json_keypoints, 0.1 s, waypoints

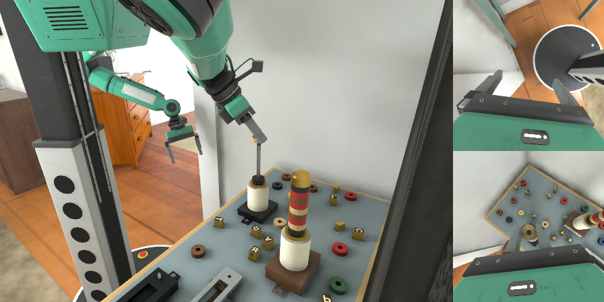R 460 -103 1012, 56 14 -82, 26 -97 1, 32. L 166 264 777, 29 -28 -92, -88 -46 -14, 110. Base. Camera 451 -747 1254, -11 91 -40, 99 10 -3
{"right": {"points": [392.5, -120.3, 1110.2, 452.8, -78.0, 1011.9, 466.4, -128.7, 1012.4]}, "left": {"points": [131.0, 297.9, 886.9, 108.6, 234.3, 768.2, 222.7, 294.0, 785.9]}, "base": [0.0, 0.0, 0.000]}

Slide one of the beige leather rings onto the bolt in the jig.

{"right": {"points": [384.6, -122.9, 1102.4, 454.2, -94.7, 1008.3, 459.4, -114.0, 1008.4]}, "left": {"points": [130.8, 297.9, 887.2, 108.4, 234.3, 768.5, 222.5, 294.0, 786.2]}, "base": [-0.1, 0.1, 0.001]}
